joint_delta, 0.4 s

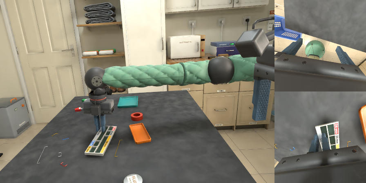R joints 78 32 -66 44 70 -91 -69, 1061 -452 825, 5 -1 -100, -98 20 -5, 12. L joints 99 32 -84 108 100 -98 77, 703 20 1039, 0 0 -100, 0 -100 0, 110. Torso joints 553. Camera 929 258 1194, -4 -95 -30, -100 6 -7

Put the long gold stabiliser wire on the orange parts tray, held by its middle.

R507478497452504484462515 L500500500501500500502500
